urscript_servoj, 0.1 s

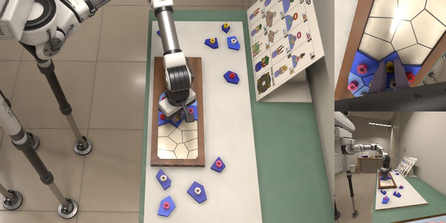R joints -51 100 107 124 91 71 -25, 630 -52 47, 0 1 -100, -72 -69 0, 16. Torso joints 619. Base. Camera 680 -727 1246, -6 50 -86, 99 11 0
servoj([-0.8937, 1.7481, 1.8682, 2.1651, 1.5878, 1.2326, -0.4429])
rq_move(217)
set_torso([0.619])
set_base([0.000, 0.000, 0.0000])

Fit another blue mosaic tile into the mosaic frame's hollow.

servoj([-0.8924, 1.7471, 1.8702, 2.1640, 1.5890, 1.2326, -0.4435])
rq_move(190)
set_base([0.000, 0.000, -0.0001])
